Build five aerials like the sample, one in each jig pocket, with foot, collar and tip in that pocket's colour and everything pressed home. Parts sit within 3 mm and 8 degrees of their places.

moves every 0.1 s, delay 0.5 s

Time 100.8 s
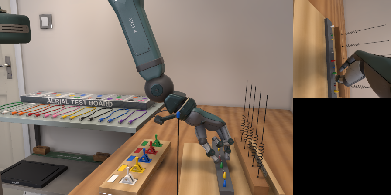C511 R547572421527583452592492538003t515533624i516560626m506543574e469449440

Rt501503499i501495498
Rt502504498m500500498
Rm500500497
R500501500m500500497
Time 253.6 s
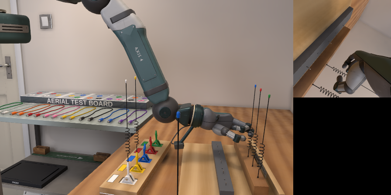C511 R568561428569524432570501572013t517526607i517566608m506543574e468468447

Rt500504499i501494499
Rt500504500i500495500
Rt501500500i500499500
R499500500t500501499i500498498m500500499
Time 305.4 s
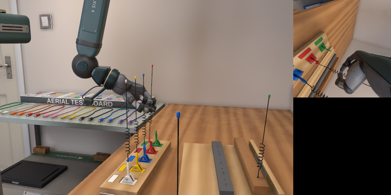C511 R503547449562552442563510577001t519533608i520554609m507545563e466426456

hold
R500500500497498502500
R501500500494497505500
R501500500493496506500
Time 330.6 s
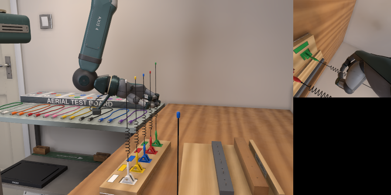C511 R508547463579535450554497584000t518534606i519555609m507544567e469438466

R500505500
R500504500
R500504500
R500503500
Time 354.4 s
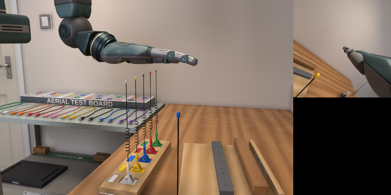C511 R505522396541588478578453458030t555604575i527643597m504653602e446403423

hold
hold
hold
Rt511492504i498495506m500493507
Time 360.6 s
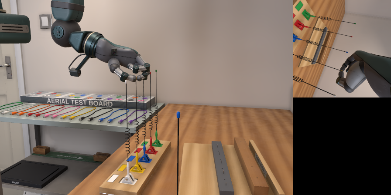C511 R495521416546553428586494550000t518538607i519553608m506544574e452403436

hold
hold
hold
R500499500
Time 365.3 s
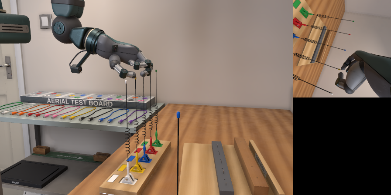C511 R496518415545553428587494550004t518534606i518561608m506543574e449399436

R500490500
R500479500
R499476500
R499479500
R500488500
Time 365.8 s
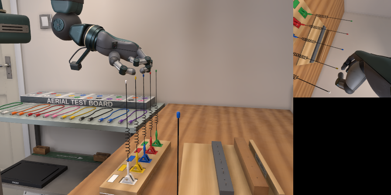C511 R496517415545553428587494550004t518534606i518561608m506543574e448399437

R501496500
hold
hold
Ri500501500
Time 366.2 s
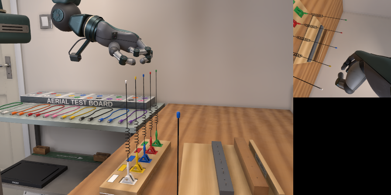C511 R495509415545553428587494550004t518534606i518561608m506543574e441390439

Rt512505502i499507503m499500505
Rt534521500i498536511m498511532
Rt544538489i503565501m496554551
Rt534550475i508565488m497598529
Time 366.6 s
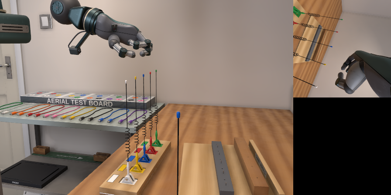C511 R496507415545553428587494550004t518534606i518561608m506543574e440389439

Rt508551467i508541483m500597493
Rt493536475i506517489
Rt488519487i503507493
Rt493507496i502505494
R500501499501501499500t496503499m500502498
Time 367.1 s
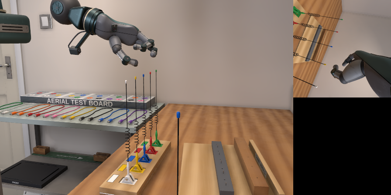C511 R496507415545553428587494550018t558559604i518612617m503573622e440389439

R504506498509505497500t498501501m500501499
R508512496517509495500t499500500
R510516496522511494500t501499500
R511518496525513493500t501500500
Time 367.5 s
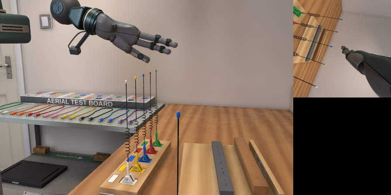C511 R496507415545553428587494550029t558603574i526640600m504652603e440389439

R511518497526513492500
R512516497526513492500t499500500
R513515497525513492500
R513515497525513492500
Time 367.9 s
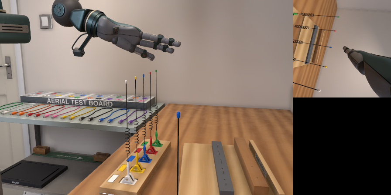C511 R498511414542563434590481539029t555604574i526643597m504653602e443393437

R513515498525513492500
R513515498524513492500
R510517498519510493500
R507519499513507495500
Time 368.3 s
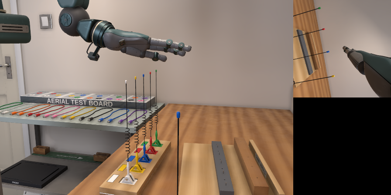C511 R503519413539580454592461509029t556604574i526643597m504653602e448399434

R504513500
R501504500
R499500500500500500500
hold
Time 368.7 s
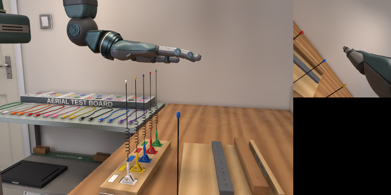C511 R509526413542588478585453476030t555604574i526643597m504653602e452406431

R500501500
R500505500
R500510500
R500513500
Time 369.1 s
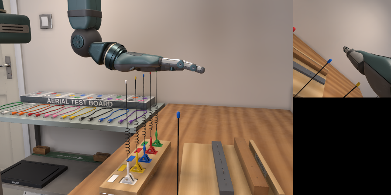C511 R510530413544588483583453469030t555604574i526643597m504653602e454409430

R500513500
R500511500
R499510500
R500509500
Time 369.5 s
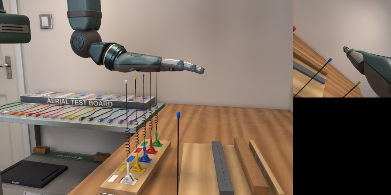C511 R510533413544588483583453469030t555604574i526643597m504653602e455411430

R500508500
R500506500
R500506500
R501506500
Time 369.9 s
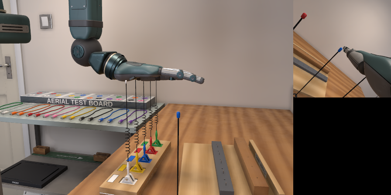C511 R510537413544588483583453469030t555604574i526643597m504653602e457416429

hold
hold
R501502500
R501499500
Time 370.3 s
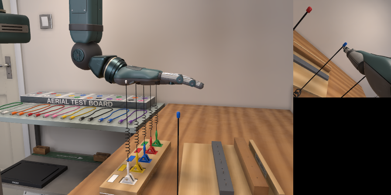C511 R510539413543589484583454469030t555604574i526643597m504653602e458417429

R501495500
R500489500
R500485500
R500483500
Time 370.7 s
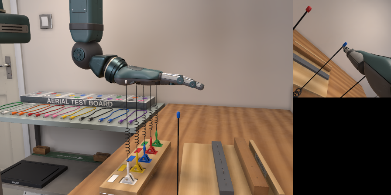C511 R510539413542589484584455468030t555604574i526643597m504653602e457416429

R500485500
R500489500
R500495500
hold
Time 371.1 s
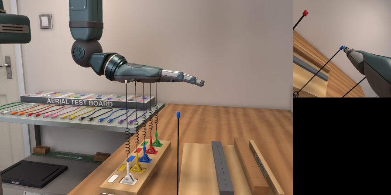C511 R510536413543589483583454469030t555604574i526643597m504653602e456413430

hold
R499488497500501500500
R497476493500502500500
R492469483500504500500
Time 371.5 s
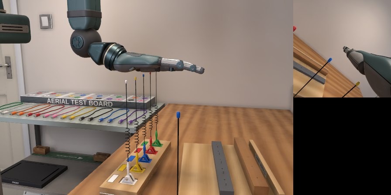C511 R510530413544588483583453469030t555604574i526643597m504653602e454409430

R486469473500507500500
R481476463500509500500
R477484457500511500500
R475487454500511500500
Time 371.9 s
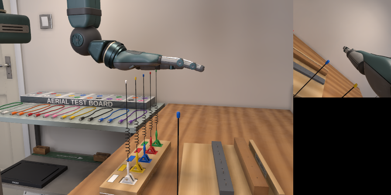C511 R510526412544588483582453468030t555604574i526643597m504653602e451404431

R476488455499511500500
R479491463499509500500
R484493472500507500500
R491496484
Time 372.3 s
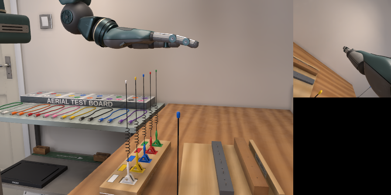C511 R503515399542588478578453459030t555604574i526643597m504653602e440395426

hold
hold
R499500499500500500500
hold
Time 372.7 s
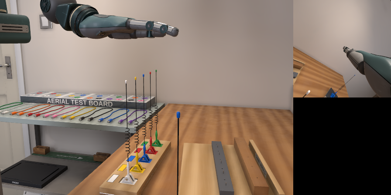C511 R494510382538588472571453448030t555604574i526643597m504653602e433392421

hold
hold
hold
hold
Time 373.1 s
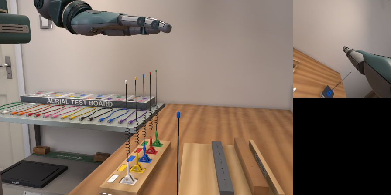C511 R492510379538588471570453446030t555604574i526643597m504653602e432391420

hold
hold
hold
hold
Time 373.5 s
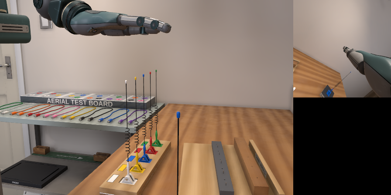C511 R492510379538588471570453446030t555604574i526643597m504653602e432391420

hold
hold
hold
hold
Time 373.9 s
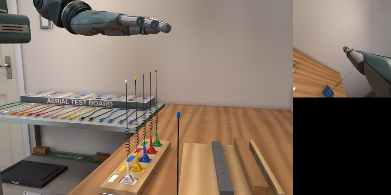C511 R492510379538588471570453446030t555604574i526643597m504653602e432391420

done
